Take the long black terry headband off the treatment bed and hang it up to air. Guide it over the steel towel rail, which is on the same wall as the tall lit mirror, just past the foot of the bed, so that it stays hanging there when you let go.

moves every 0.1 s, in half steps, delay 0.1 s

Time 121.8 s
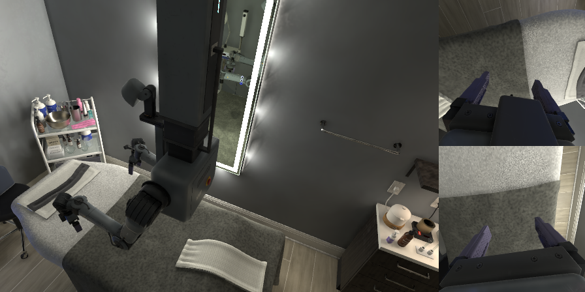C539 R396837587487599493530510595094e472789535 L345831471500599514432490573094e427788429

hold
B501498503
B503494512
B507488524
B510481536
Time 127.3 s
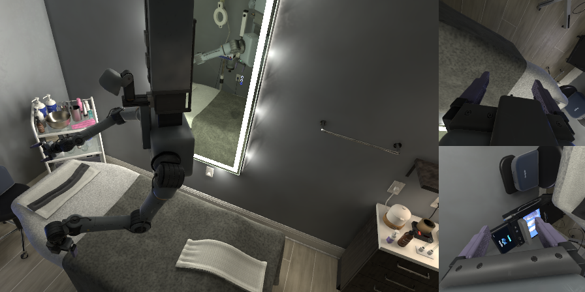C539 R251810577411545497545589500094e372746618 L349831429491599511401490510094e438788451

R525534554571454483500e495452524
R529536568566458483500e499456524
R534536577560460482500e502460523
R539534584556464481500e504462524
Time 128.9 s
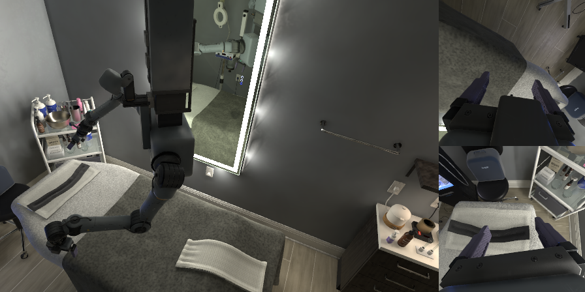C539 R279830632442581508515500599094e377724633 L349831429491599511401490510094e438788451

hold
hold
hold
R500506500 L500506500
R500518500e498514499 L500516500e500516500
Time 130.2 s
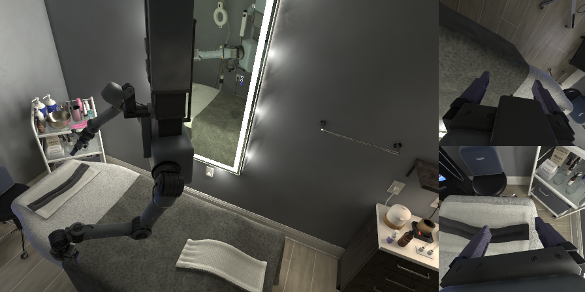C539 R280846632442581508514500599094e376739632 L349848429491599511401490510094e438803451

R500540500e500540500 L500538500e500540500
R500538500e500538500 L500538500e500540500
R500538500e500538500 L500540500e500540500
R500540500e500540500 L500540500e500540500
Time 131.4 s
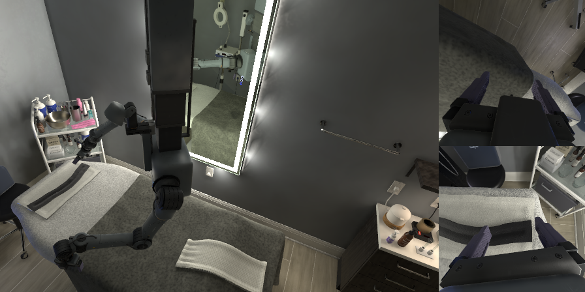C539 R280866632442581508514500599094e377759633 L349867429491599511401490510094e438824451

R500504500500500500466
R498514499
R499528497500502500500
R500542496
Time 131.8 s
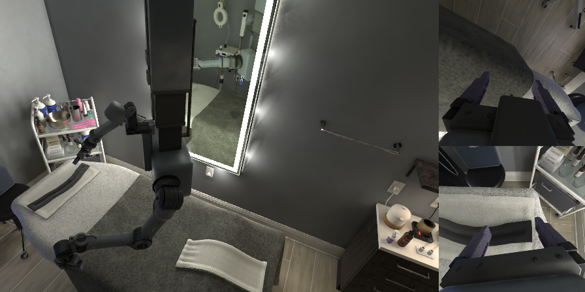C539 R280868632442581509514500599093e376761631 L349867429491599511401490510094e438824451

R501552494500504500500
R499556493500504500500
R498554495500504500500
R500544496
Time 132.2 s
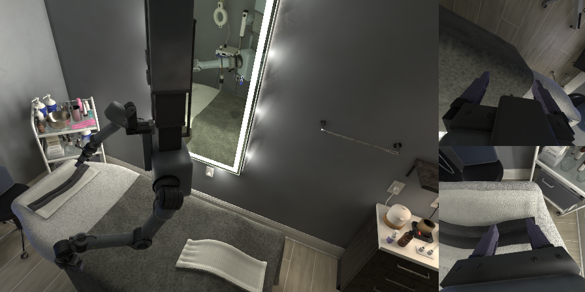C539 R279879631442581510517500599060e372769625 L349867429491599511401490510094e438824451

R501536498500502500500
R498526499
R499518497
R499508497
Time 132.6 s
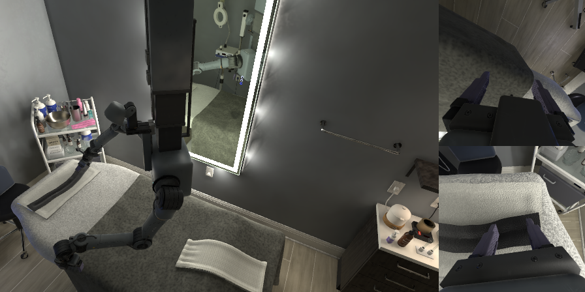C539 R279886630442581511518500598060e371774621 L349867429491599511401490510094e438824451

R500502500
hold
hold
R500502500
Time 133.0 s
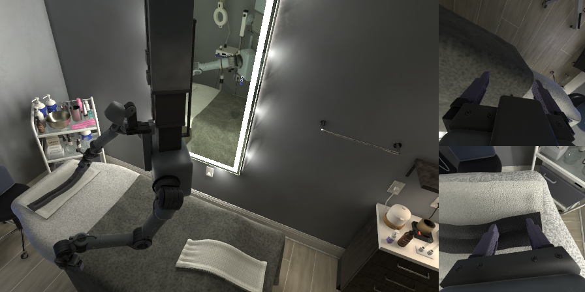C539 R279887630442581511518500598060e371774621 L349867429491599511401490510094e438824451

R500504500
R500506500
R500508500500502500500
R500508500
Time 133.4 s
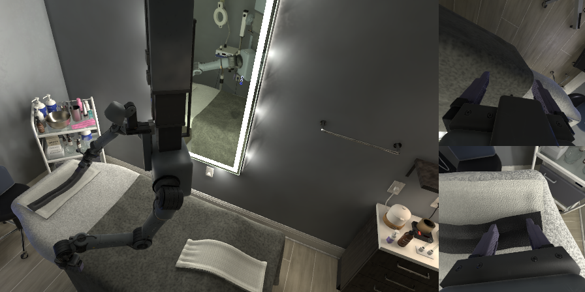C539 R279888630442581511518500598060e370775620 L349867429491599511401490510094e438824451

R500510500
R500510500
R500512500
R500512500
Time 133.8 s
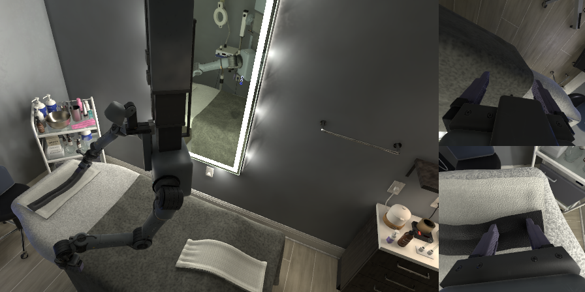C539 R279890630442581511519500598060e370778618 L349867429491599511401490510094e438824451

R500512500
R500510500
R501512498
R501514498
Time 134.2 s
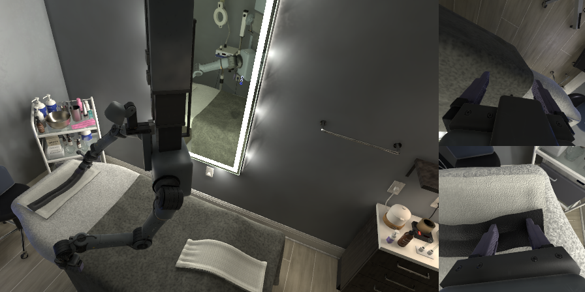C539 R279892630442581511519500598060e370780617 L349867429491599511401490510094e438824451

R501498498
hold
hold
hold
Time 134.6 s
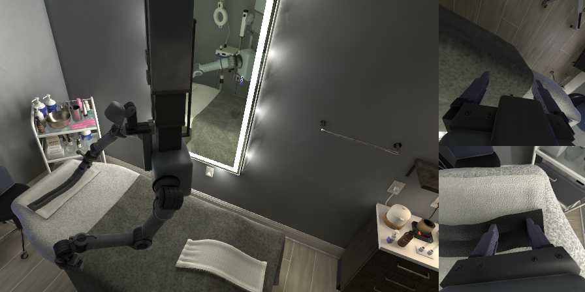C539 R279892630443581511519500598060e370779617 L349867429491599511401490510094e438824451

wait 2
R503504499500500500490
R503508499500500500490
R501508498500500500490
hold
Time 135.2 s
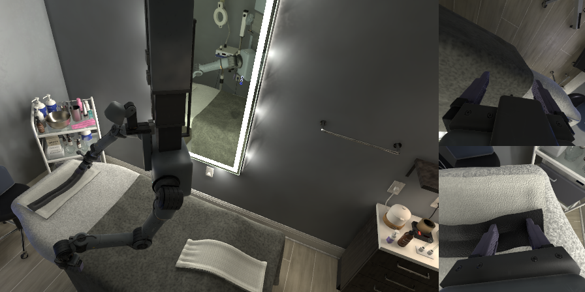C539 R279892630442581512519500598060e370780617 L349867429491599511401490510094e438824451

hold
R504506497500498500490
R504504497500498500490
R503506499498500499490
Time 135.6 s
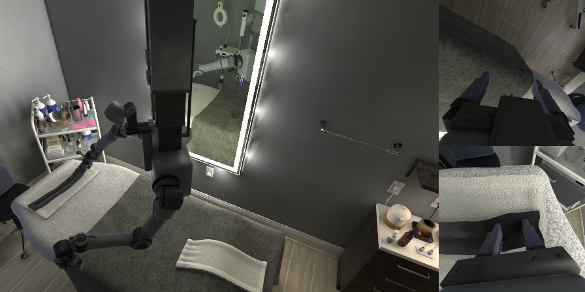C539 R279892630442581512519499598042e370780617 L349867429491599511401490510094e438824451

R503506499498500499490
R504504497500500500490
R504506497500500500490
R502506496498500499490
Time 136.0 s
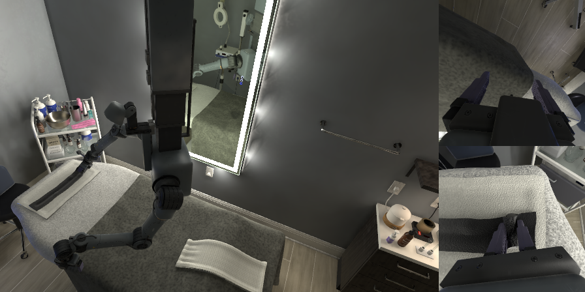C539 R279892631442580512519500598024e370780617 L349867429491599511401490510094e438824451

R504506497499500497490
R504506497501500498492
R504506497500500500493
R503504499498500499495
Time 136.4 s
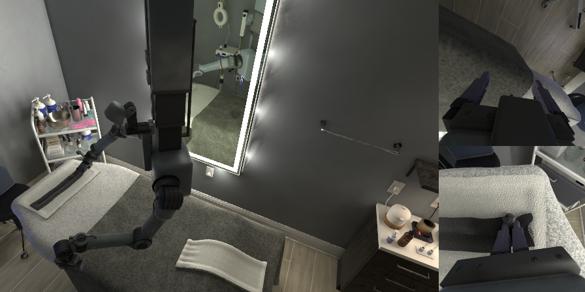C539 R279892631442581512519499598010e370780617 L349867429491599511401490510094e438824451

R503504499498500499495
R502506496
hold
R502498492
R499480484
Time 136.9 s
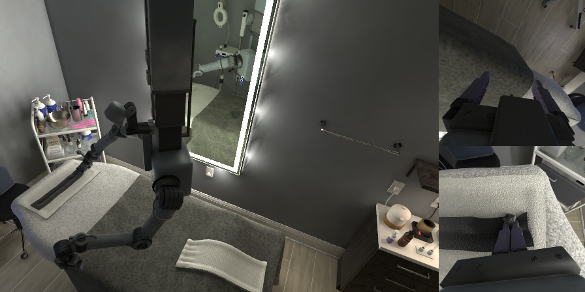C539 R279892631442580511519500598007e370780617 L349867429491599511401490510094e438824451

R497460474
R493438468
R493424461
R492416454501498498500
